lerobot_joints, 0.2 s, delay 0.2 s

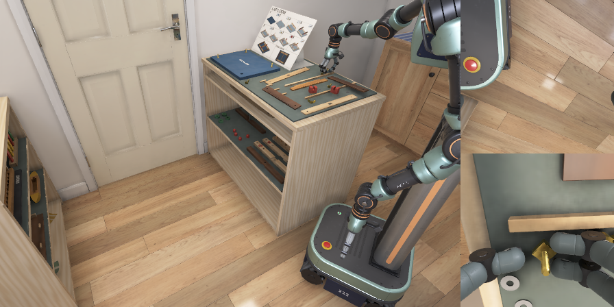R joints 31 38 36 33 -76 -92, 474 -608 812, 0 0 -100, 48 88 0, 19, tips 0 -18 129, 12 18 131, -12 18 131. L joints -32 4 66 0 -35 -89, 80 284 549, 0 6 -100, 3 100 6, 126, tips 0 75 145, 12 -74 147, -12 -74 147. Torso joints 798. Base. Camera 138 1062 1480, 40 -67 -62, -86 -52 0
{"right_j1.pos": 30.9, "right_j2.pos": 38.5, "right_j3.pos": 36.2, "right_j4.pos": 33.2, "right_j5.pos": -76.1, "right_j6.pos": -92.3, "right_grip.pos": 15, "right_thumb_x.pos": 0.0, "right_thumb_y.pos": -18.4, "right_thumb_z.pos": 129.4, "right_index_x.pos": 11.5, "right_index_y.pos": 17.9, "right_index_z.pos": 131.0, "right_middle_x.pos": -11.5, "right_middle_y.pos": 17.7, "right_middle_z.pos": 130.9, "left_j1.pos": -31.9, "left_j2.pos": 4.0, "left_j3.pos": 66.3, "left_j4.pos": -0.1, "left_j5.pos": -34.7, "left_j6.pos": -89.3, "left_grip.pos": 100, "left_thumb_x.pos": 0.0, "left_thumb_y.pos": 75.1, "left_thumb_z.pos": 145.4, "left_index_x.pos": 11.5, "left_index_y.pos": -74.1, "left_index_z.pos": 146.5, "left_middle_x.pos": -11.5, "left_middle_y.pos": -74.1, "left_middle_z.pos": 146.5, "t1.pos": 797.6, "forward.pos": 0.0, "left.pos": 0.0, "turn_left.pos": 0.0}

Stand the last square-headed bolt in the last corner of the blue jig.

{"right_j1.pos": 31.0, "right_j2.pos": 38.5, "right_j3.pos": 36.2, "right_j4.pos": 33.2, "right_j5.pos": -76.1, "right_j6.pos": -92.3, "right_grip.pos": 3, "right_thumb_x.pos": 0.0, "right_thumb_y.pos": -11.1, "right_thumb_z.pos": 129.4, "right_index_x.pos": 11.5, "right_index_y.pos": 8.1, "right_index_z.pos": 130.1, "right_middle_x.pos": -11.5, "right_middle_y.pos": 8.1, "right_middle_z.pos": 130.0, "left_j1.pos": -31.9, "left_j2.pos": 4.0, "left_j3.pos": 66.3, "left_j4.pos": -0.1, "left_j5.pos": -34.7, "left_j6.pos": -89.3, "left_grip.pos": 100, "left_thumb_x.pos": 0.0, "left_thumb_y.pos": 75.2, "left_thumb_z.pos": 145.4, "left_index_x.pos": 11.5, "left_index_y.pos": -74.1, "left_index_z.pos": 146.5, "left_middle_x.pos": -11.5, "left_middle_y.pos": -74.1, "left_middle_z.pos": 146.5, "t1.pos": 797.6, "forward.pos": 0.0, "left.pos": 0.1, "turn_left.pos": 0.0}
